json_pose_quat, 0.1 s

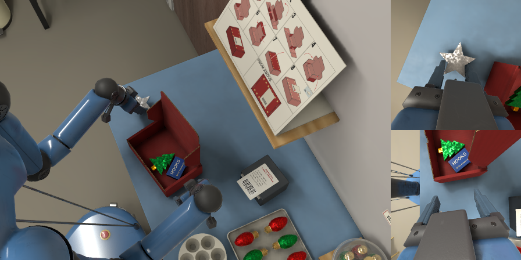R 438 -54 108, -6 45 -89, 99 13 0, 84. L 432 349 40, 35 8 -93, 23 -97 0, 50. Base. Camera 289 -461 1479, 18 39 -90, 88 -48 -3
{"right": {"position": [0.438, -0.054, 0.108], "rotation": [0.176, -0.640, -0.732, -0.153], "gripper": 0.084}, "left": {"position": [0.432, 0.349, 0.040], "rotation": [0.021, -0.977, -0.113, -0.182], "gripper": 0.050}, "base": [0.000, 0.000, 0.000]}

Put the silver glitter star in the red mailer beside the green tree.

{"left": {"position": [0.429, 0.348, 0.046], "rotation": [0.020, -0.977, -0.113, -0.181], "gripper": 0.048}}
